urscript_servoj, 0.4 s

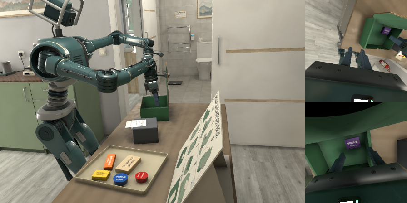R joints 73 24 -77 86 65 -90 58, 532 -87 97, 17 0 -99, 2 -100 0, 70. L joints 104 50 -106 96 -66 70 -140, 486 191 183, -1 -35 -94, 0 -94 35, 24. Torso joints 430. Base. Camera 556 -1370 522, -4 95 -31, 100 2 -6
servoj([1.2666, 0.4189, -1.3355, 1.5054, 1.1406, -1.5660, 1.0179]) # right
rq_move(93) # right
servoj([1.8071, 0.8738, -1.8533, 1.6670, -1.1529, 1.2296, -2.4395]) # left
rq_move(199) # left
set_torso([0.430])
set_base([0.000, 0.000, 0.0000])

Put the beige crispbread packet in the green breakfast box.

servoj([1.2481, 0.7355, -1.2572, 1.7292, 1.2371, -1.5798, 0.7832]) # right
set_base([0.000, 0.000, -0.0002])
